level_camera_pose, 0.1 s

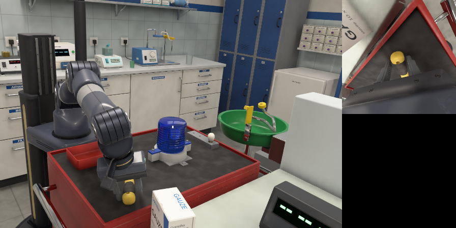R -77 448 653, 15 94 29, -97 20 -13, 43. Camera 1358, 2 33 95, 100 -7 0
R481612413515594529403520487043

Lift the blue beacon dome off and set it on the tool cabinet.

R480608415515594529403519487044
